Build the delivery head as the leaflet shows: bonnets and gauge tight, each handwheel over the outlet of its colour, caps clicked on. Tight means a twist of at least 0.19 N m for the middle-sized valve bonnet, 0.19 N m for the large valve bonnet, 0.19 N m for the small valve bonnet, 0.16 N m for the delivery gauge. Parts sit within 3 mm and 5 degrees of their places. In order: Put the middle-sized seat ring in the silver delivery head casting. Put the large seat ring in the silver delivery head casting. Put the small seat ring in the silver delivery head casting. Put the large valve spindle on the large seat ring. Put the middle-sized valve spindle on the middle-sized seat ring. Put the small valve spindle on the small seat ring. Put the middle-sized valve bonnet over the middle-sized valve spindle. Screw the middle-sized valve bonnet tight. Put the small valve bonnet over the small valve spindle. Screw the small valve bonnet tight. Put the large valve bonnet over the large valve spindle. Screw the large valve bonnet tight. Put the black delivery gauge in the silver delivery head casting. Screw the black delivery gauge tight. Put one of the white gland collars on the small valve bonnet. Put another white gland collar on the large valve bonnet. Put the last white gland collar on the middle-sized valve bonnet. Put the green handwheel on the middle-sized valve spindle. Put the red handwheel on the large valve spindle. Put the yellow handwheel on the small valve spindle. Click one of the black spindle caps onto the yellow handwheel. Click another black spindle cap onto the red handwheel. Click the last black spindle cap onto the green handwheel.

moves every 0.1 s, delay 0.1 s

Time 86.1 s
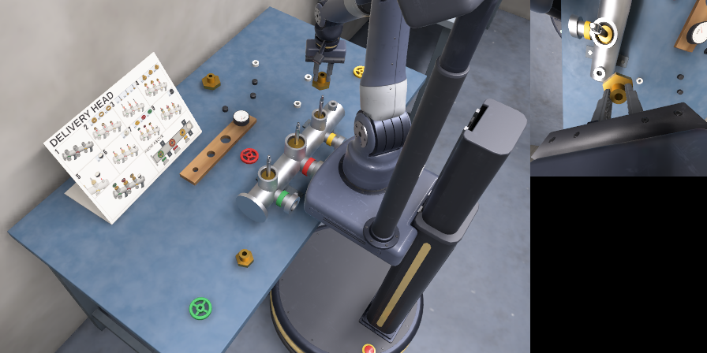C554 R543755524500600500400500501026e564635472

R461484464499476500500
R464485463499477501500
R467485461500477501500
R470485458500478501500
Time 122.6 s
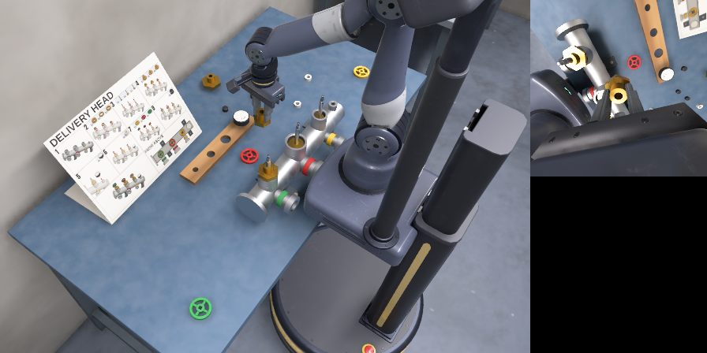C554 R502742477499600499423500564027e562632451

R544487529501472499500
R545487528501473499500
R546488527500476500500
R546490526500478500500
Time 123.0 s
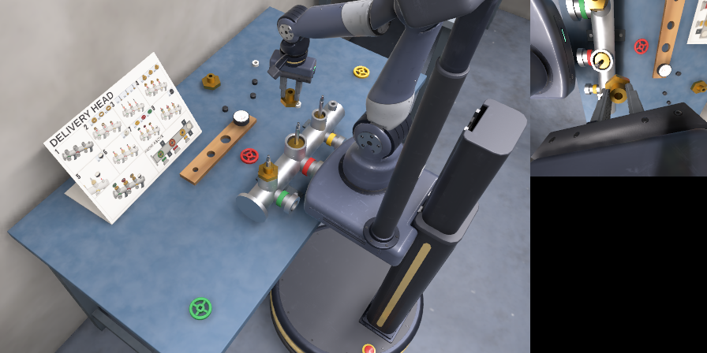C554 R521737489499600499404500528027e574631446

R543493525501480499500
R539497523501483499500
R531504518500487499500
R522511513500492499500
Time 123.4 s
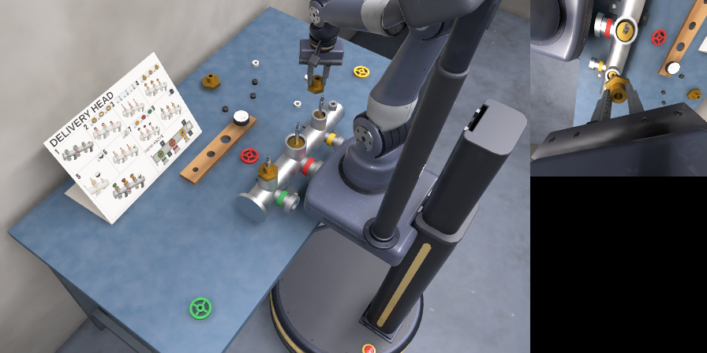C554 R539735500499600500400499500027e578632439

R511513507500496500500
R504511503
R501507501
hold
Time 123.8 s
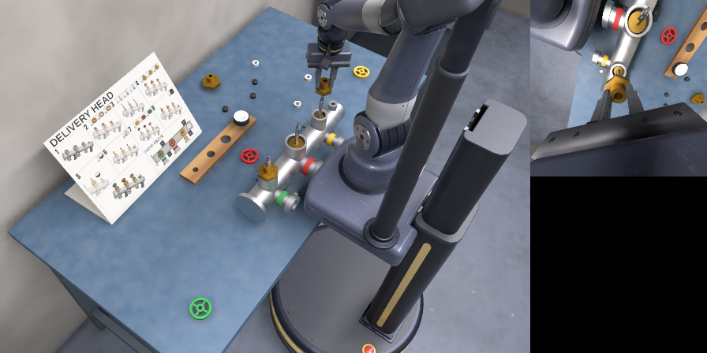C554 R543740502500600499400500495027e576631442

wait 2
R500500500
R499503500
R500504500
R500504500
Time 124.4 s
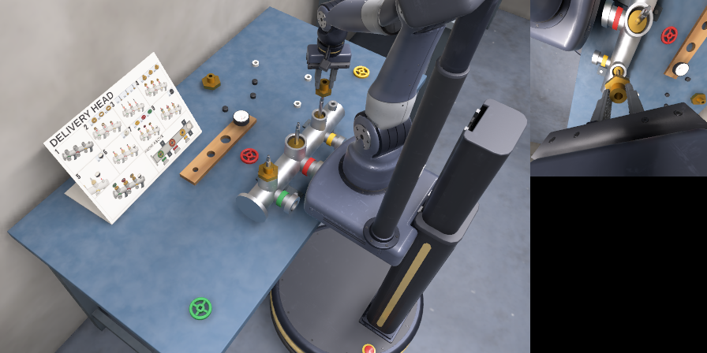C554 R543741502499600500400499495027e575631443

R500504500
R500504500
R501504500
R501504500
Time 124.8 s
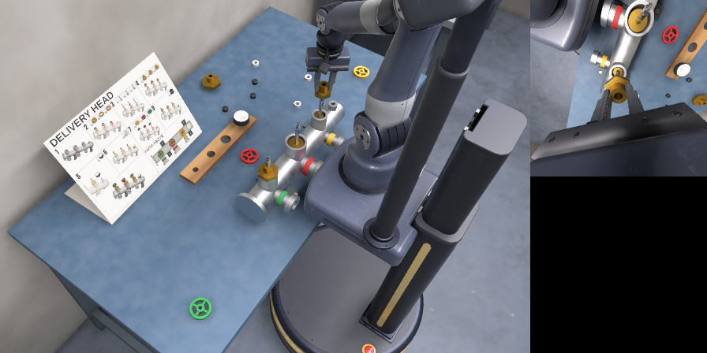C554 R543743502500600500400500495027e574631445

R500504501
R500503501
R500503500
R500504500
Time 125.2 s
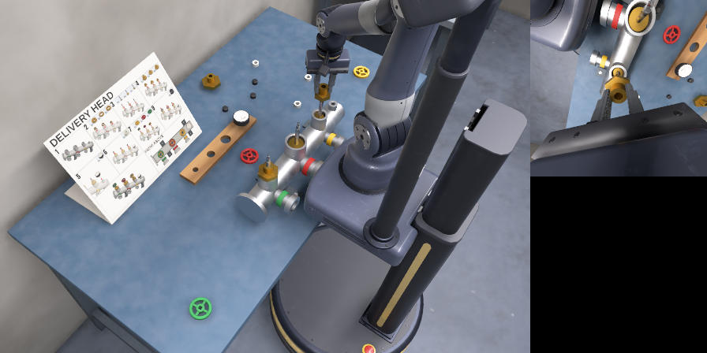C554 R543746502500600500400500495027e573631447

R500504500
R500503500
R501504500
R501504500
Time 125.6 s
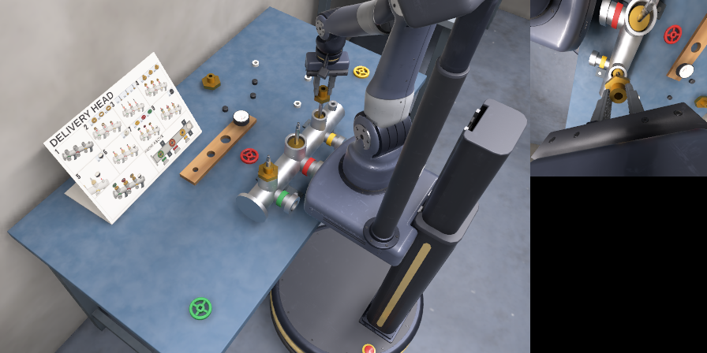C554 R543748502500600500400500495027e572631448

R500503500
hold
hold
hold
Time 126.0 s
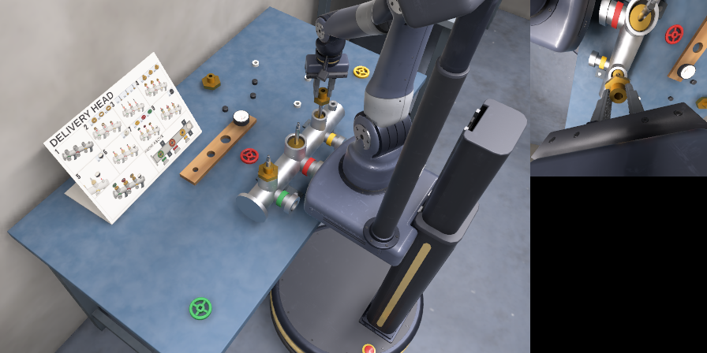C554 R543749502500600500400500495027e572631450

R501507500
R501516500
R500522500
R500522500
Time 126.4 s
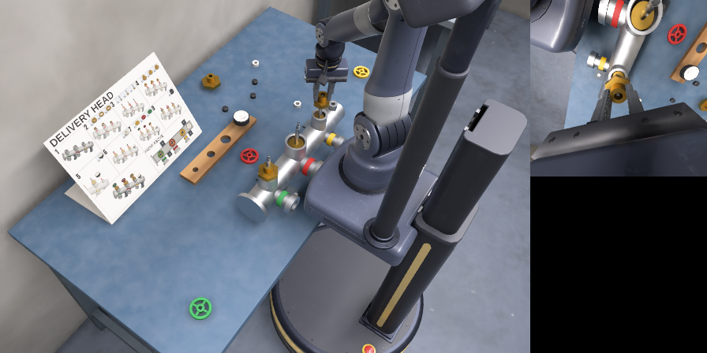C554 R543754502500600500400500495027e570631453

R500520500
R500516501
R501509500
R501503500
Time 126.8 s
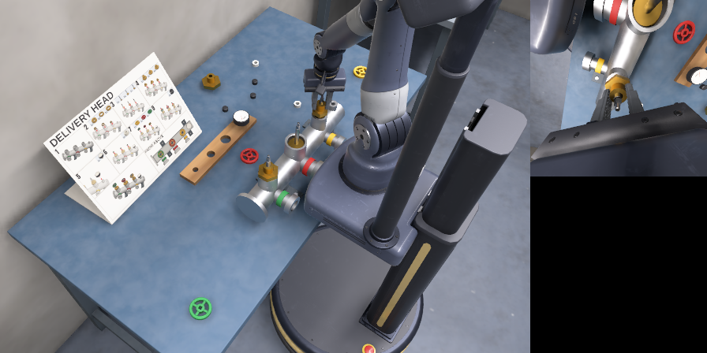C554 R543763503500600499400500495027e565633462

R500500500
hold
hold
R500499500501508500500
R500499500501518500500
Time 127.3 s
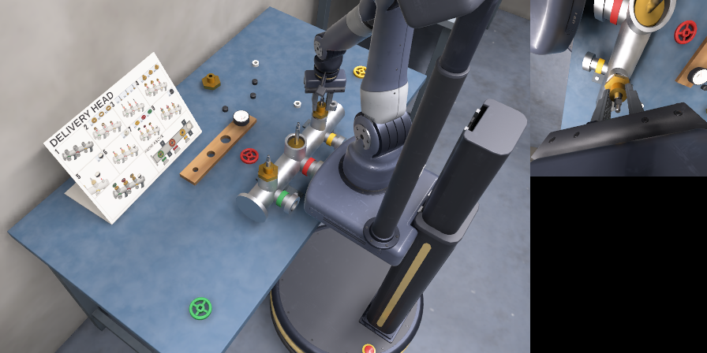C554 R543763502500600500400500496027e565633463

R500499500500533500500
R500499500500545500500
R500499500500551500500
R500499499500552500500
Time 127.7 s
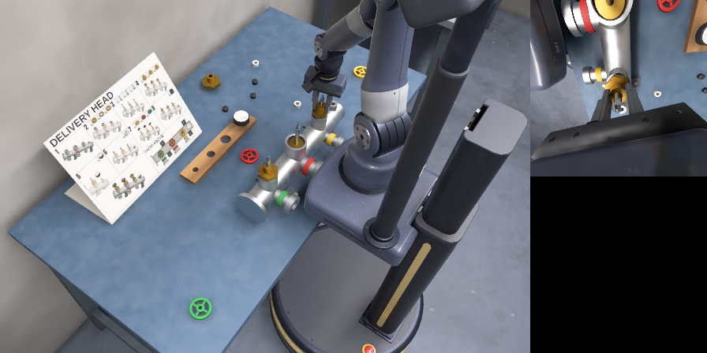C554 R544763502499600500412499548026e565633463

R500499499500553499500
R500499499500552499500
R500499499500552500500
R499499499500553500500
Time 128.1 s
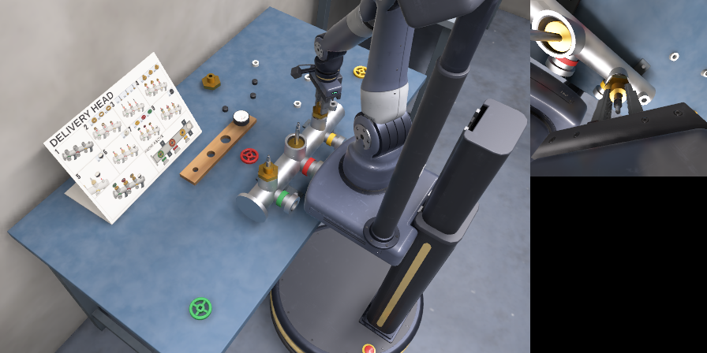C554 R544763502500600500473500596026e565633463

R499499499500552500500
R499499499500552500500
R499499499500552500500
R498499499501553500500
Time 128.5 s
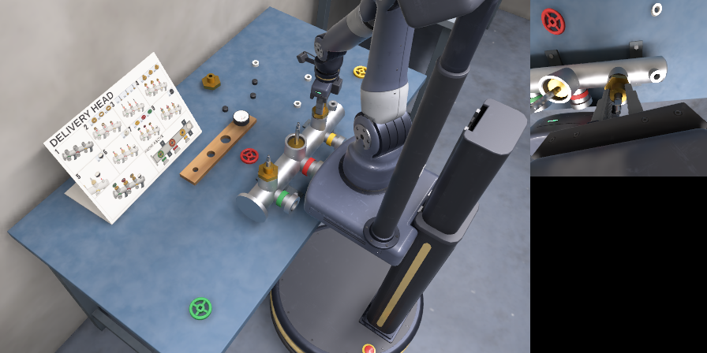C554 R544763502500600500549500587025e565633463

R498499499501552500500
R498499499501552500500
R498499500501552500500
R498499500501552500500
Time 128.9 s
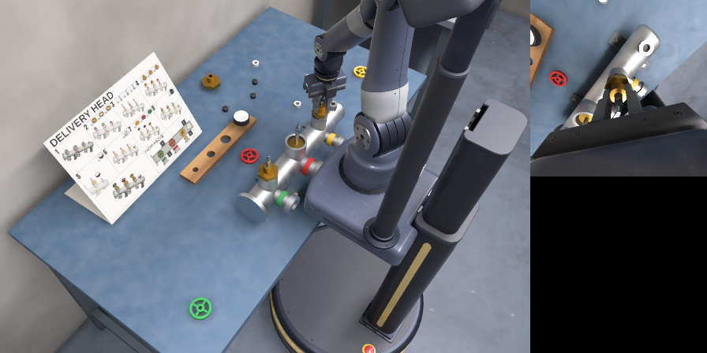C554 R544763502500600500597500526025e565633463

R498499500501552500500
R498499500501553499500
R498499501501553499500
R498499501501552500500
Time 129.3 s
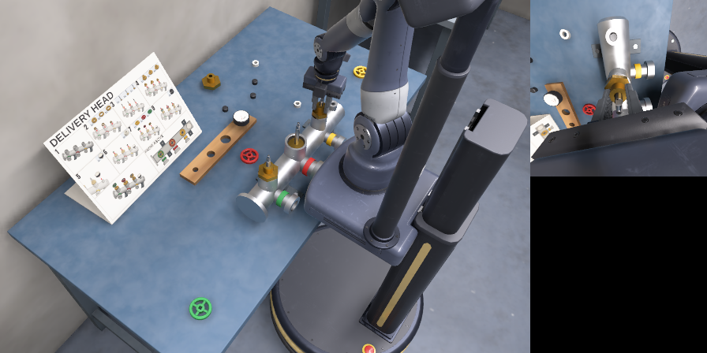C554 R543763502500600500587500450026e565633463

R498499501501553500500
R498499501500553500500
R498499502500553500500
R498499502501552499500
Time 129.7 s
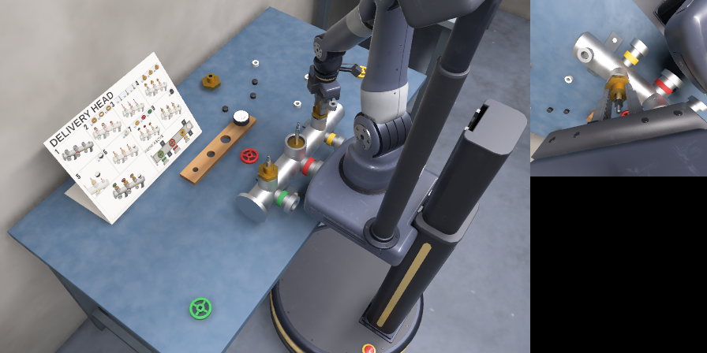C554 R543764502500600500526500403025e565633463

R499499502501553499500
R499499502500551500500
R499499502501541500500
R499499501501530500500
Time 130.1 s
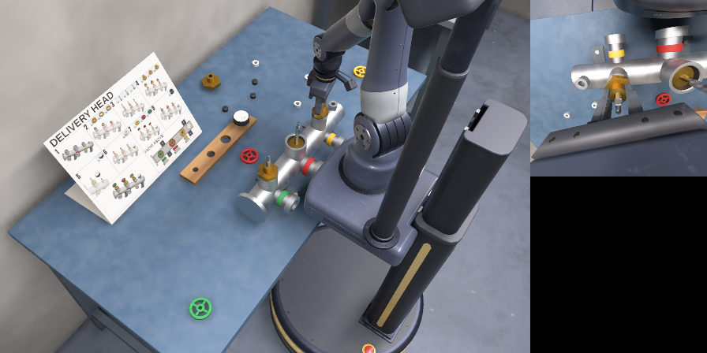C554 R543764502500600500452500412025e564633463

R499499501501516500500
hold
R499499501501501500500
hold
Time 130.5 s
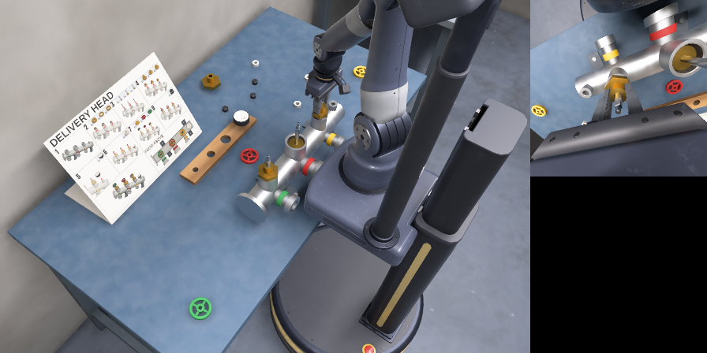C554 R543764502500600500435500424025e564633463

R500499500500500500500
hold
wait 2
R500500500500499500515
R500500500500499500509
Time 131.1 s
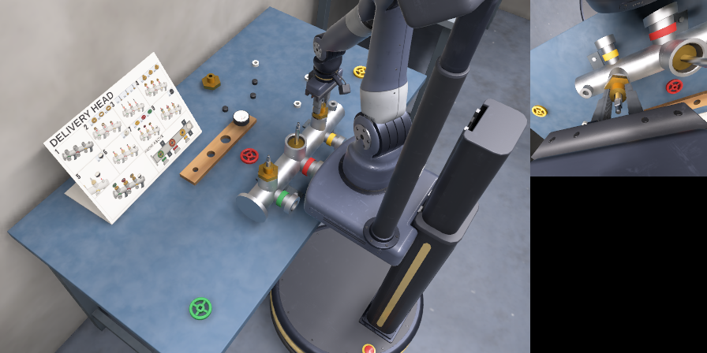C554 R543764502500600500435500424030e564633463

hold
R500500500500500500500
hold
R500499500500494500500
R501498500500485500500
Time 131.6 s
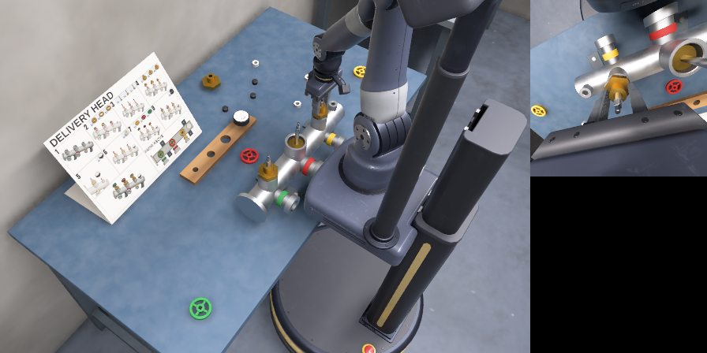C554 R543764502500600500438500422034e564633463

R501498500500471500500
R500499499500457500500
R500500499500449500500
R500500500500448500500
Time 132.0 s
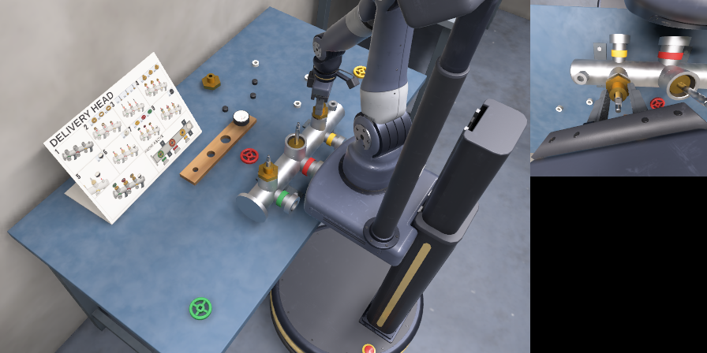C554 R543763502500600500481500402034e565633463

R501500501500448500500
R501500501499447500500
R500500500499446500500
R500499500500447500500
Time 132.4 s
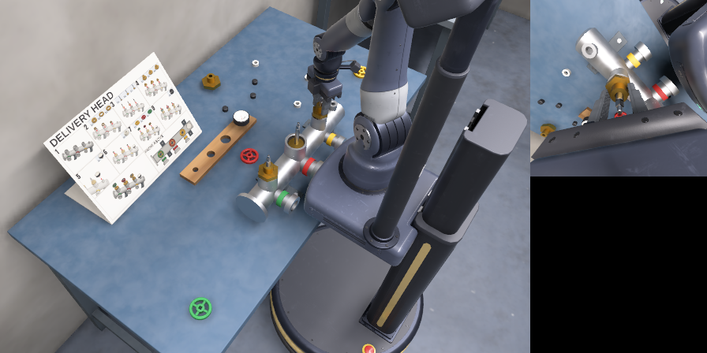C554 R543763502500600500557500418034e565633463

R500499500500447500500
R500500500499448500500
R500500500499447500500
R501500500500447500500
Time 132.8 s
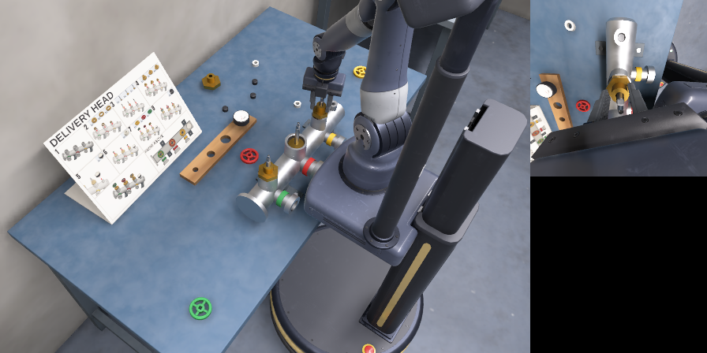C554 R543763502500600500599500483034e565633463

R501500500500448500500
R500500500500447500500
R500500500499448500500
R500499500499448500500
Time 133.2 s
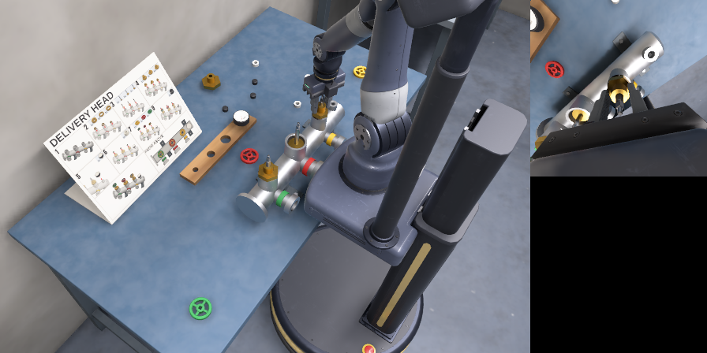C554 R543763502500600500581500558034e565633463

R500499500500447500500
R500500500500447500500
R501500500500447500500
R501500500500447500500
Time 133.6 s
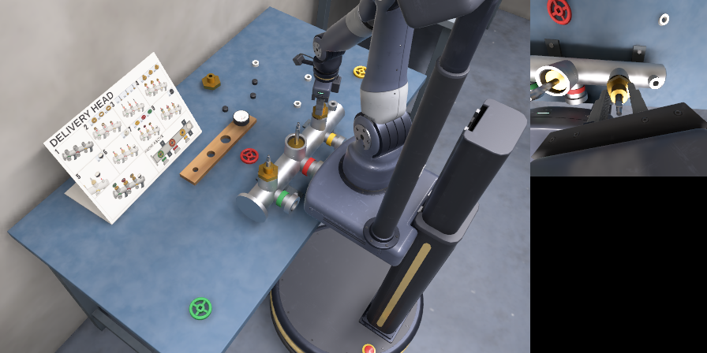C554 R543763502500600500516500599034e565633463

R500500500500447500500
R500500500500448500500
R500500500500447500500
R500500500500447500500
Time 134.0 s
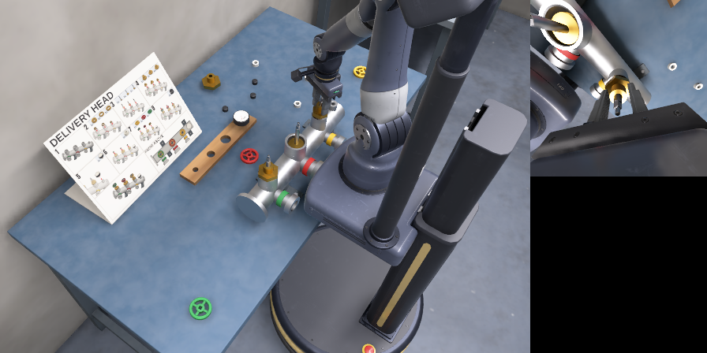C554 R543763502500600500440500580034e565633463

R500500500500448500500
R501499501500448500500
R501499500500457500500
R500500500500468500500
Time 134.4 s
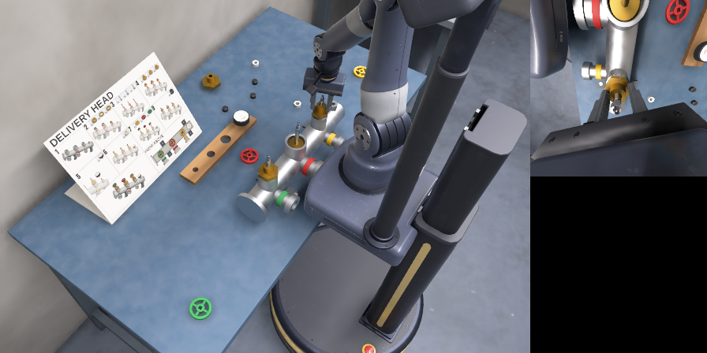C554 R543763502500600500401500516034e565633462

R500500500500481500500
hold
R500500500500499500500
R500500500500500500465
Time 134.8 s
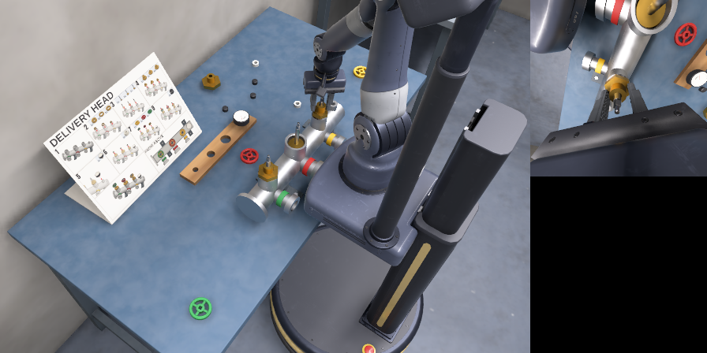C554 R543763502500600501400500492034e565633462

hold
hold
hold
R499500500500501500500
R499500500500507500500
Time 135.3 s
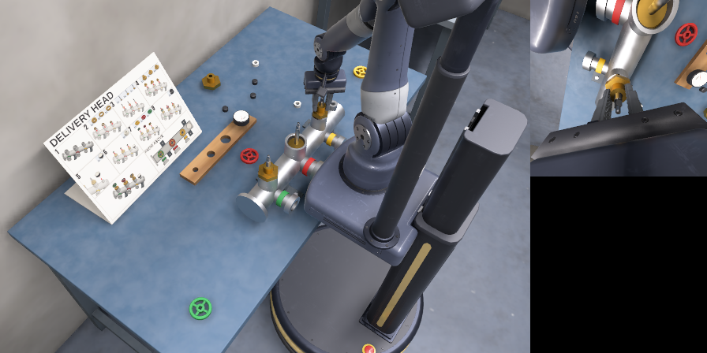C554 R544763502500600500400500492026e565633463

R499500500500515500500
R499500500500529500500
R499500500500543500500
R499500500500552500500
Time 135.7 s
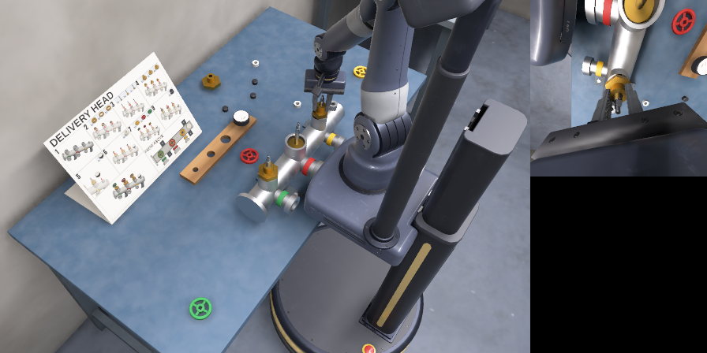C554 R544763502500600500401500516025e565633463

R499500500500554500500
R499500500500554500500
R499500500500553500500
R499500500501554500500
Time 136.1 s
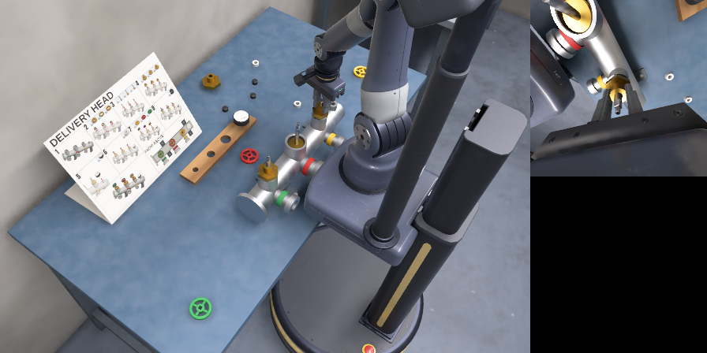C554 R544763502500600500440500580025e565633463

R499500500501554500500
R498500500500554500500
R498500500500553500500
R498500501501554500500
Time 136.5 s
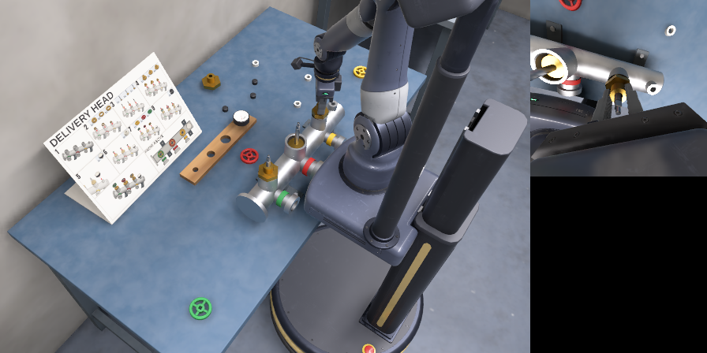C554 R544763502500600500515500599025e565633463

R499500501501554500500
R499499501501553500500
R499499501501554500500
R499499501501554500500
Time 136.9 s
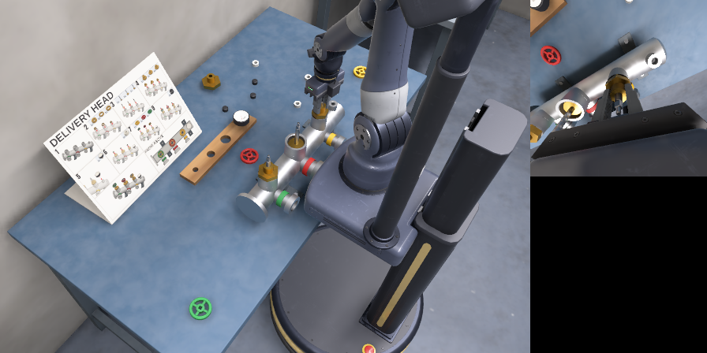C554 R544763502500600500581500559025e565633463

R499499501501554500500
R499499501501554499500
R499499501501554499500
R499499501501554499500
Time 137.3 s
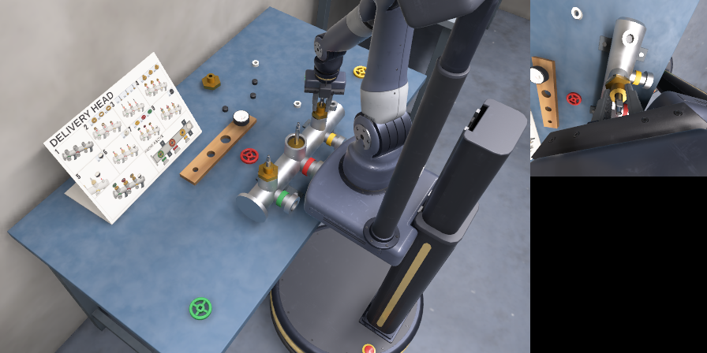C554 R543763502500600500599500483025e565633463

R499499501501553499500
R499499501501554499500
R499499501501553499500
R499499501501553499500
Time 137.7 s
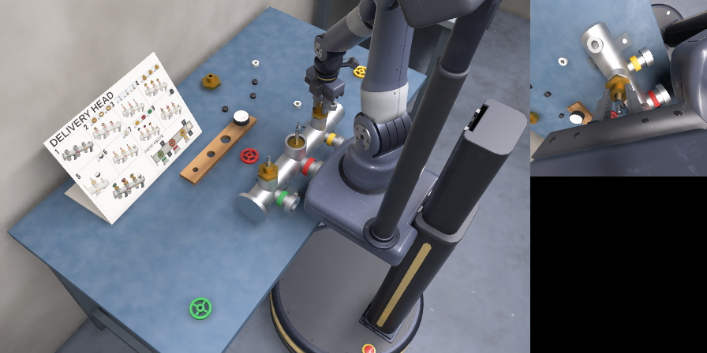C554 R543764502500600500557500418026e565633463

R499499501500554500500
R499499501500554500500
R499499500501553500500
R499499500501545500500
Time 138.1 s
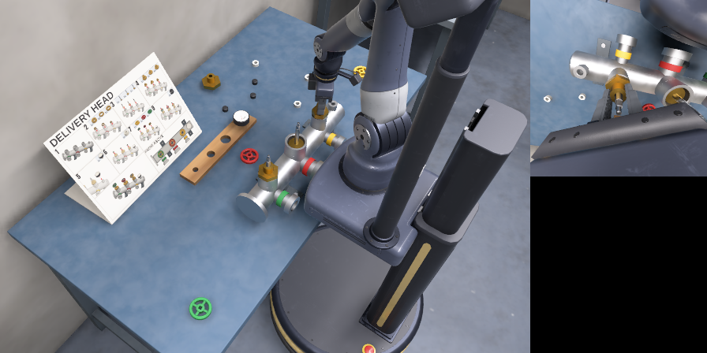C554 R543764502500600500482500402025e565633463

R499499500500534500500
R499499500500520500500
hold
hold
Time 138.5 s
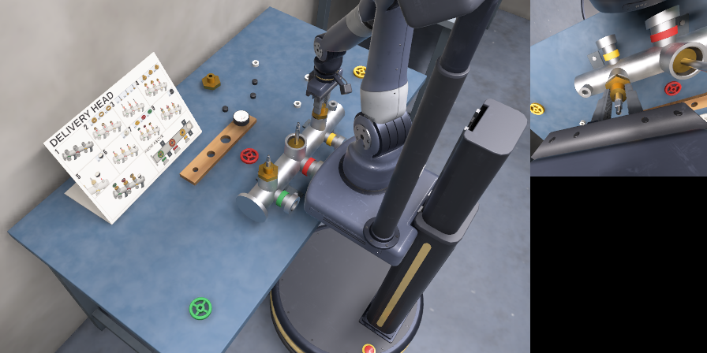C554 R543764502500600500436500423025e565633463

R500500500
hold
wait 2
R500500500500500500515
R500500500500500500509
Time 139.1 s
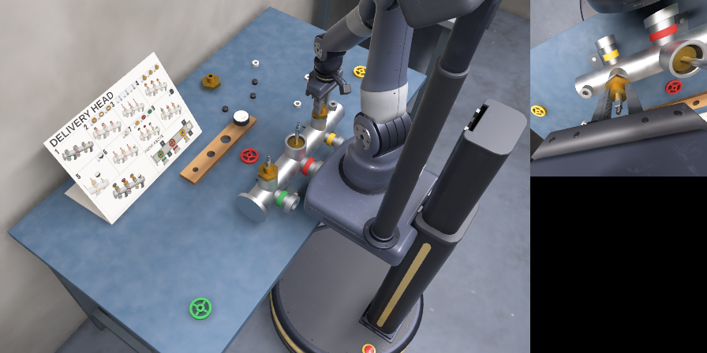C554 R543764502500600500435500424026e565633463

hold
hold
hold
R500499500500496500500
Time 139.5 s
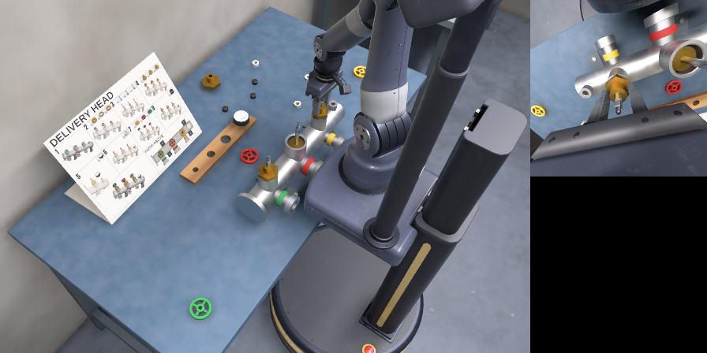C554 R543764502500600500435500424034e564633463

R500499500500488500500
R500499500500474500500
R500500500500459500500
R500500500500450500500
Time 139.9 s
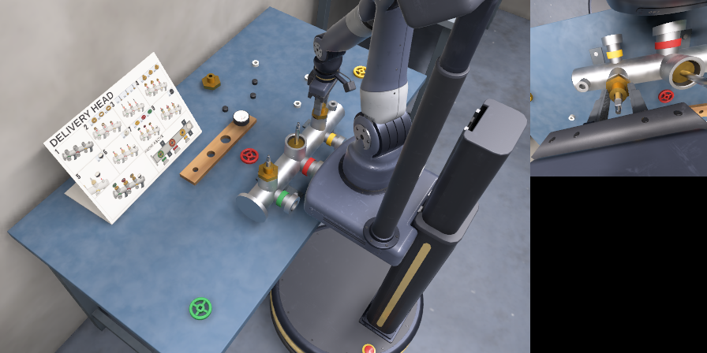C554 R543763502500600500460500408034e565633463

R500500500500448500500
R500500500500447500500
R500500500500447500500
R500500500500448500500
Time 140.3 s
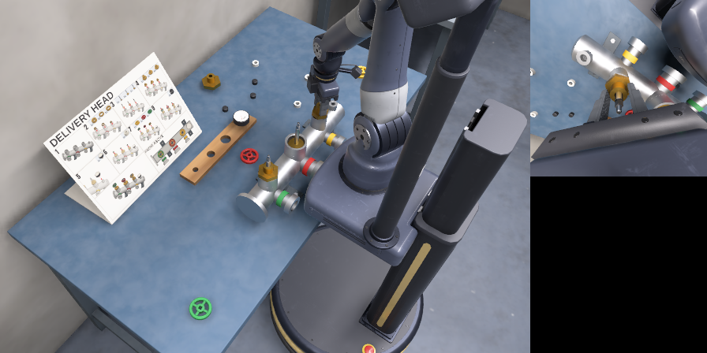C554 R543764502500600500536500407034e564633463

R501499500499447500500
R501499500499447500500
R500500501500447500500
R500500500500448500500
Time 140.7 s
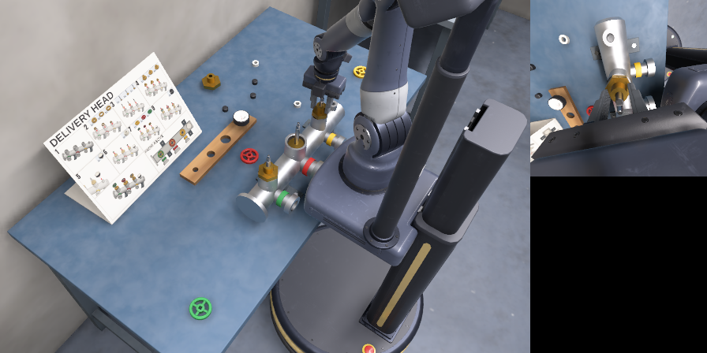C554 R543763502500600500592500460034e565633463

R500500500500447500500
R500500500500448500500
R500500500500448500500
R501500500499447500500
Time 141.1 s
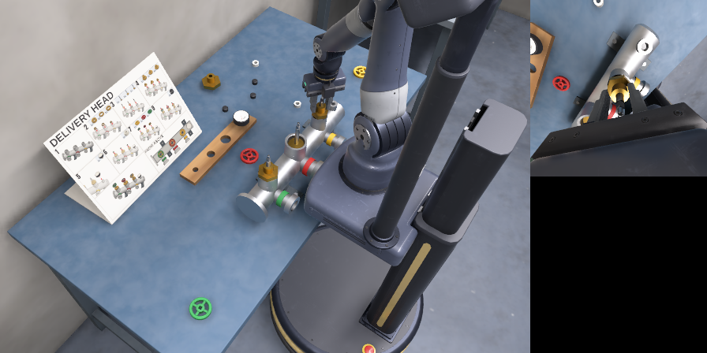C554 R543764502500600501593500537034e564633463

R501500500499447499500
R500500500500448500500
R500499500500447500500
R501499500500447500500
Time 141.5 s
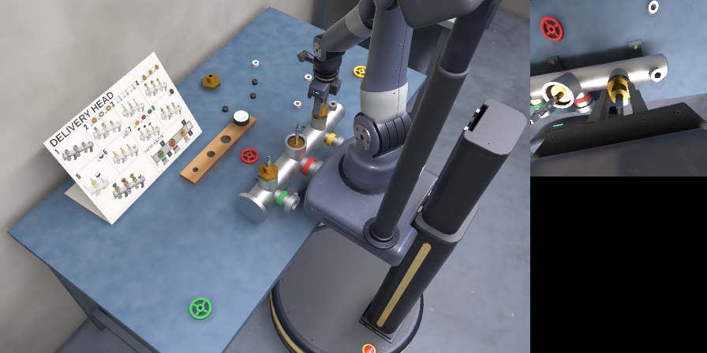C554 R543764502500600500539500592034e564633463

R500500501500447500500
R500500500500448500500
R500500500500447500500
R500500500500448500500
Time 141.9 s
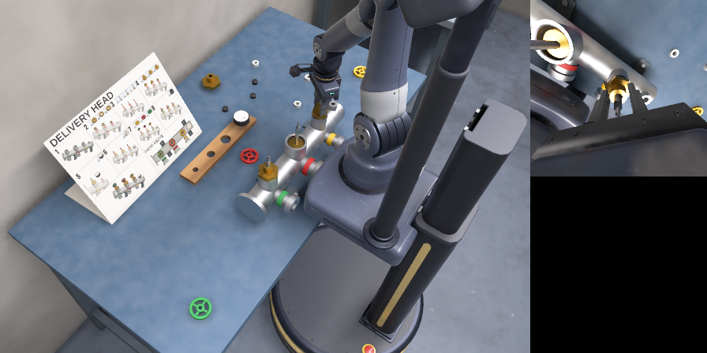C554 R543763502500600500461500592034e564633463

R501500500499448500500
R501500500499448500500
R500500500500447500500
R500500500500455500500
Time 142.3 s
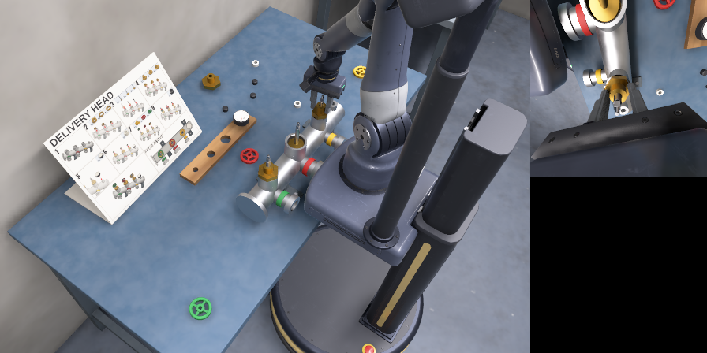C554 R543764502500600500404500528034e564633463

R500499500500465500500
R500499501500478500500
R500500500500491500500
hold
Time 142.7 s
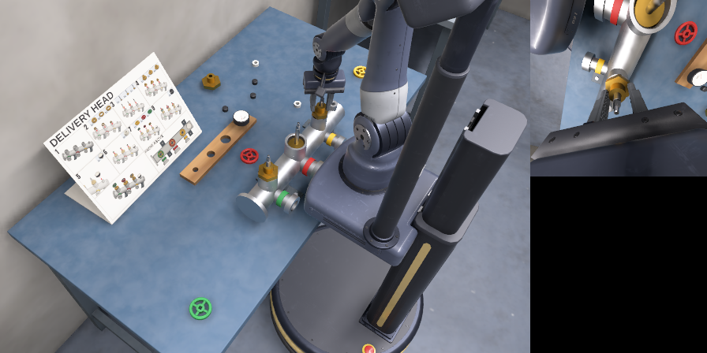C554 R543763502500600500400500493034e564633463

R501500500500500500465
hold
hold
hold
